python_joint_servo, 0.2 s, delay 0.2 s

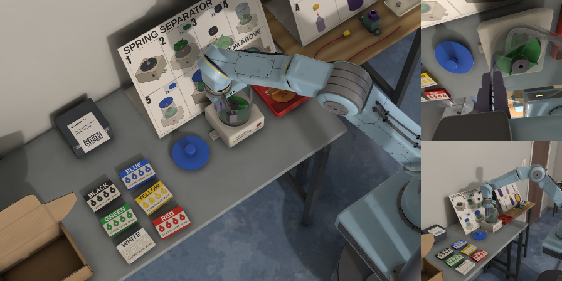R joints -38 40 -10 76 -13 76 6, 561 325 912, -1 2 -100, -1 -100 -2, 2. Torso joints 411. Camera -221 815 2521, 39 -23 -89, -57 -82 -4
arm.servo_j([-0.666, 0.699, -0.168, 1.326, -0.234, 1.331, 0.108])
arm.gripper.move(0.002)
torso.move(0.411)

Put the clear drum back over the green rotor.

arm.servo_j([-0.663, 0.692, -0.168, 1.348, -0.226, 1.301, 0.112])
arm.gripper.move(0.000)
